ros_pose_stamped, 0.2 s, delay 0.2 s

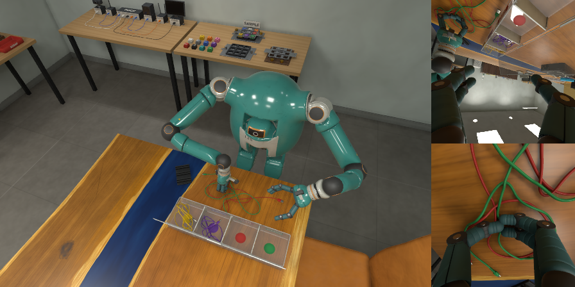R 329 -110 760, 0 1 -100, 99 -13 0, 0, tips 0 -8 130, 12 2 131, -12 3 130. L 475 168 1013, 32 -78 -53, 88 45 -14, 98, tips 0 58 146, 12 -57 147, -12 -57 147. Base. Camera 1058 188 2017, -60 -28 -75, -37 93 -4
right_pose: {position: {x: 0.3286, y: -0.1104, z: 0.7599}, orientation: {x: -0.753, y: -0.658, z: -0.001, w: 0.003}}
right_gripper: {position: 0.0000}
right_thumb: {thumb_x: 0.0000, thumb_y: -0.0078, thumb_z: 0.1297}
right_index: {index_x: 0.0115, index_y: 0.0023, index_z: 0.1307}
right_middle: {middle_x: -0.0115, middle_y: 0.0033, middle_z: 0.1305}
left_pose: {position: {x: 0.4747, y: 0.1678, z: 1.0130}, orientation: {x: 0.428, y: 0.763, z: -0.301, w: 0.379}}
left_gripper: {position: 0.0975}
left_thumb: {thumb_x: 0.0000, thumb_y: 0.0580, thumb_z: 0.1456}
left_index: {index_x: 0.0115, index_y: -0.0566, index_z: 0.1469}
left_middle: {middle_x: -0.0115, middle_y: -0.0566, middle_z: 0.1470}
base: {forward: 0.0000, left: 0.0000, turn_left: 0.000}

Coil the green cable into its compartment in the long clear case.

right_pose: {position: {x: 0.3312, y: -0.1095, z: 0.8043}, orientation: {x: -0.753, y: -0.658, z: -0.002, w: 0.005}}
right_thumb: {thumb_x: 0.0000, thumb_y: 0.0002, thumb_z: 0.1240}
right_index: {index_x: 0.0115, index_y: -0.0038, index_z: 0.1268}
right_middle: {middle_x: -0.0115, middle_y: -0.0022, middle_z: 0.1268}
left_pose: {position: {x: 0.4747, y: 0.1677, z: 1.0130}, orientation: {x: 0.429, y: 0.764, z: -0.301, w: 0.378}}
left_gripper: {position: 0.0976}
left_thumb: {thumb_x: 0.0000, thumb_y: 0.0584, thumb_z: 0.1456}
left_index: {index_x: 0.0115, index_y: -0.0570, index_z: 0.1469}
left_middle: {middle_x: -0.0115, middle_y: -0.0570, middle_z: 0.1470}
